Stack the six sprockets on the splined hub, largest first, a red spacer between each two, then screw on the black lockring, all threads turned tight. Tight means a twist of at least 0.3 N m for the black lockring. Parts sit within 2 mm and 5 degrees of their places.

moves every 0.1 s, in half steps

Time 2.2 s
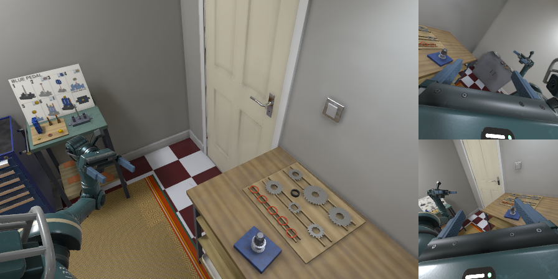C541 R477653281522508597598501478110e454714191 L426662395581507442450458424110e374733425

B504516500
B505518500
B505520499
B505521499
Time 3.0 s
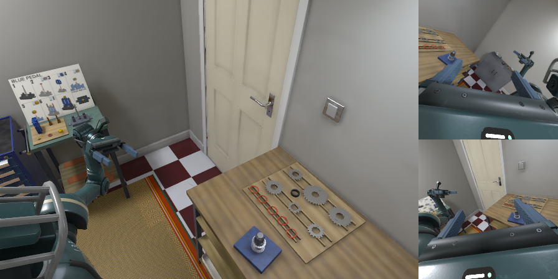C541 R476653299522507597597501478110e452714210 L425662414581507442449458425110e373732444

B507529499
B507530499
B508531499
B509532499
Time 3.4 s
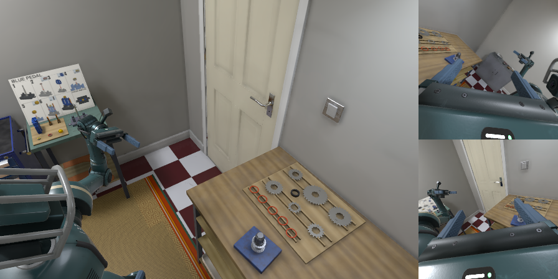C541 R475653313523507597597501477110e450714223 L425662427581507441449458425110e372732457

B509533499
B508535499
B508536499
B509536499
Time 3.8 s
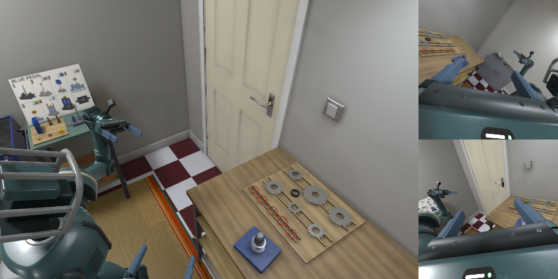C541 R473653328523507597597501477110e449714239 L424662443581507441449458425110e372732473

B510537498
B510537498
B510538499
B510539499
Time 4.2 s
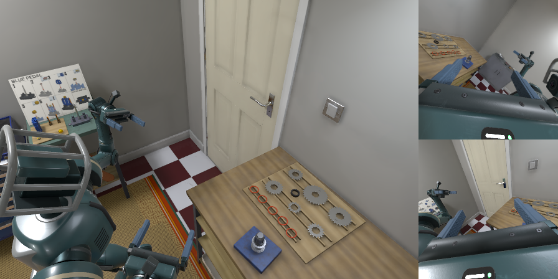C541 R473653345523508597597501477110e448714255 L424662460580507441449458425110e371732490

B510539498
B510540498
B510540499
B510540499
